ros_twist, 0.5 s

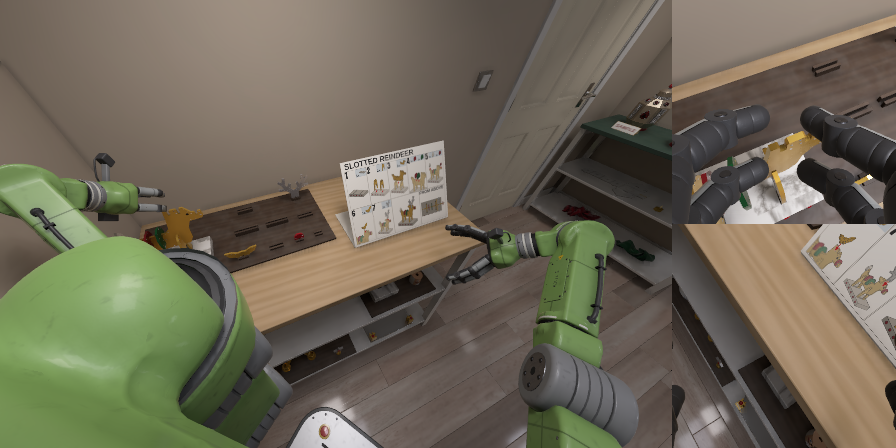R 624 -12 141, -9 78 -62, 89 34 29, 126, tips 18 -74 147, 18 74 147, -18 74 147, -18 -74 147. L 246 701 275, 62 37 -69, 52 -85 0, 17, tips 19 17 147, 18 -17 147, -18 -17 147, -18 17 147. Base. Head 33 45. Camera 101 46 670, 59 38 -71, 54 -84 0

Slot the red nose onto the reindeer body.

right_twist: {linear: {x: 0.000, y: 0.000, z: 0.000}, angular: {x: 0.00, y: 0.00, z: 0.00}}
right_gripper: {position: 0.126}
right_thumb: {thumb_x: 0.000, thumb_y: 0.000, thumb_z: 0.000}
right_index: {index_x: 0.000, index_y: 0.000, index_z: 0.000}
right_middle: {middle_x: 0.000, middle_y: 0.000, middle_z: 0.000}
right_ring: {ring_x: 0.000, ring_y: 0.000, ring_z: 0.000}
left_twist: {linear: {x: 0.149, y: -0.150, z: -0.094}, angular: {x: 0.01, y: -0.08, z: -0.70}}
left_gripper: {position: 0.018}
left_thumb: {thumb_x: 0.000, thumb_y: 0.000, thumb_z: 0.000}
left_index: {index_x: 0.000, index_y: 0.000, index_z: 0.000}
left_middle: {middle_x: 0.000, middle_y: 0.000, middle_z: 0.000}
left_ring: {ring_x: 0.000, ring_y: 0.000, ring_z: 0.000}
cmd_vel: {linear: {x: 0.000, y: 0.000}, angular: {z: 0.000}}
head: {pan: 0.00, tilt: 0.00}
